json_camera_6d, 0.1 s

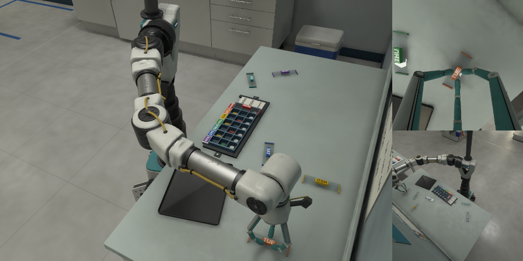R 204 311 925, 7 73 68, -41 64 -65, 24, tips 0 -19 199, 16 9 199, -16 9 198. Base. Camera 1744, -7 -73 -68
{"arm": {"position": [0.204, 0.311, 0.925], "rotation": [0.909, 0.233, -0.344, -0.410, 0.640, -0.650], "gripper": 0.024, "thumb": [0.000, -0.019, 0.199], "index": [0.016, 0.009, 0.199], "middle": [-0.016, 0.009, 0.198]}, "base": [0.000, 0.000, 0.000]}

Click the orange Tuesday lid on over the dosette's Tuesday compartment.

{"arm": {"position": [0.204, 0.315, 0.929], "rotation": [0.909, 0.233, -0.345, -0.411, 0.640, -0.650], "gripper": 0.022, "thumb": [0.000, -0.017, 0.198], "index": [0.015, 0.008, 0.199], "middle": [-0.015, 0.008, 0.199]}, "base": [0.000, 0.000, 0.000]}
